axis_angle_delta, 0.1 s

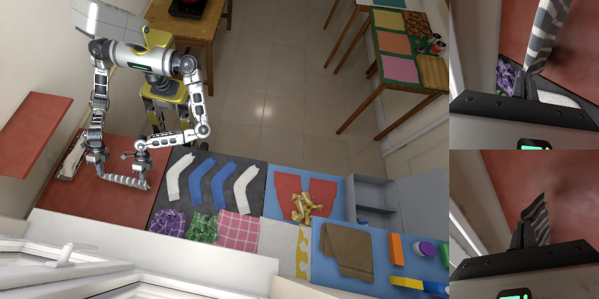R 559 -132 915, 62 4 -78, -78 -5 -62, 4. L 547 95 916, 62 4 -78, -78 -5 -62, 2. Base. Camera 781 557 1980, -43 -9 -90, -24 97 2

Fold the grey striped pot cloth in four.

right position: -1.5 0.1 -1.2; rotation: 0.00 -0.96 -0.27 1.8; gripper: 0.1
left position: -1.5 0.0 -1.3; rotation: 0.00 -1.00 0.00 1.8; gripper: 0.0
base: 0.0 0.0 0.0
